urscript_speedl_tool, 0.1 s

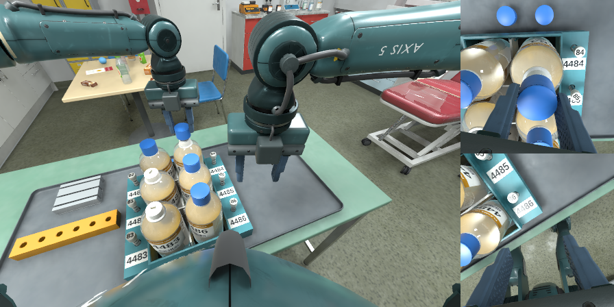R 52 266 211, 0 100 0, 100 0 1, 56. L -129 290 388, 0 100 0, 100 0 10, 39. Base. Head 0 45. Camera 530, 0 71 71, 100 0 0

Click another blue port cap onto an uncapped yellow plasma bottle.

speedl(in_tool([0.000, 0.000, 0.000, 0.00, 0.00, 0.00]), a=5) # right
rq_move(125) # right
speedl(in_tool([0.002, -0.001, 0.074, 0.00, 0.00, 0.00]), a=5) # left
rq_move(187) # left
set_base([0.000, 0.000, 0.00])
set_head([0.00, 0.00])
